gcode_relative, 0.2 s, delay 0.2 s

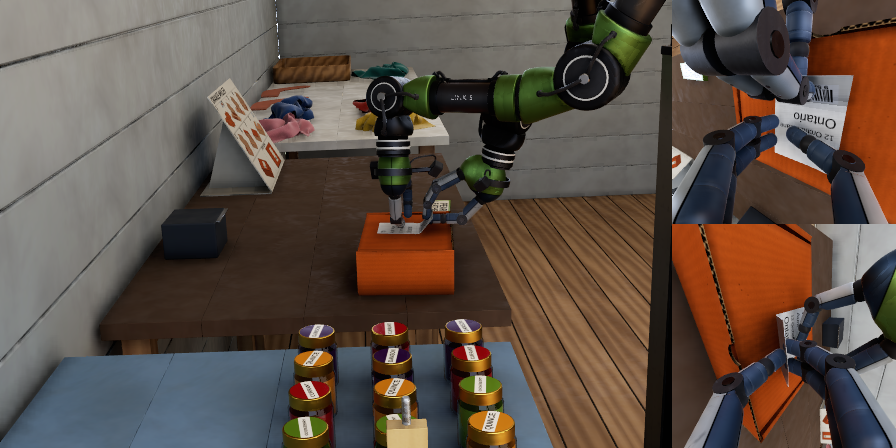R 386 -155 884, 75 -30 -59, 55 -22 81, 0, tips 0 -6 146, 12 7 147, -12 7 146. L 437 -186 879, -23 -44 -87, 39 77 -50, 8, tips 0 11 144, 12 -14 147, -12 -14 147. Base. Camera 975 1344 1326, -25 -93 -27, -96 27 -5

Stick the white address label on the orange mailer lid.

T1 G91 G1 X0.0 Y0.0 Z0.0 A0.0 B0.0 C0.0 S4.3
T1 M100 (thumb) 0.0 -3.4 0.5
T1 M100 (index) 0.0 3.5 0.1
T1 M100 (middle) 0.0 3.7 0.1
T2 G91 G1 X0.0 Y0.0 Z0.0 A0.0 B0.0 C0.0 S20.5
T2 M100 (thumb) 0.0 2.5 0.5
